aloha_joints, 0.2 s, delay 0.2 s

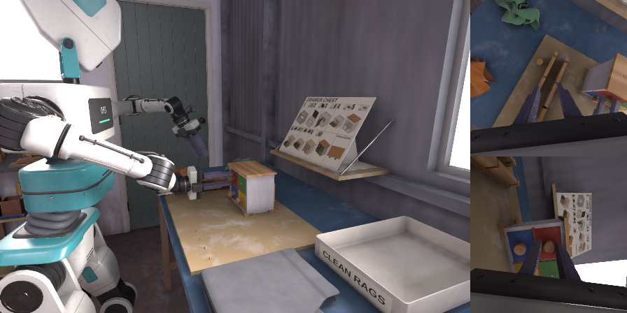R joints 62 -14 -116 72 -24 -85 -140, 549 175 117, 98 21 1, 5 -25 97, 33. L joints 97 80 -93 130 67 -81 -81, 449 363 181, 45 14 -88, 69 -69 24, 40. Torso joints 367. Base. Camera 411 -871 448, 15 96 -22, 99 -16 0
[1.688, 1.394, -1.628, 2.261, 1.172, -1.413, -1.408, 0.31, 1.089, -0.243, -2.024, 1.251, -0.427, -1.487, -2.452, 0.25, 0.367, 0.000, 0.000, 0.000]

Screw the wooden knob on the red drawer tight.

[1.689, 1.394, -1.628, 2.260, 1.173, -1.413, -1.409, 0.31, 1.154, -0.276, -2.098, 1.254, -0.324, -1.514, -2.799, 0.16, 0.367, 0.000, 0.000, 0.000]
